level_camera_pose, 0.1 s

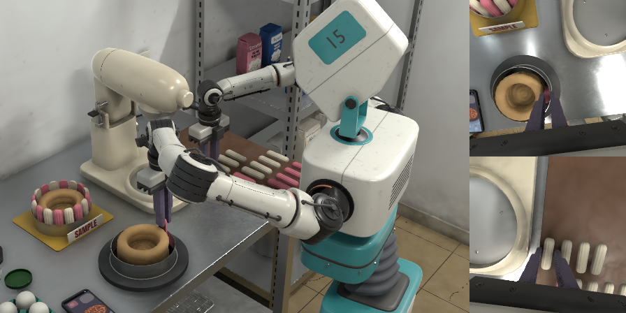R -38 1181 1784, 1 100 0, 66 -1 75, 31. L -145 1109 1436, 0 100 0, 63 0 77, 12. Camera 1204, 2 54 84, 100 -3 0
R490795696501600500566499575031 L464777609500600500563500577012

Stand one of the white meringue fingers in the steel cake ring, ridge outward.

R490796696 L464778609500600500563500577012
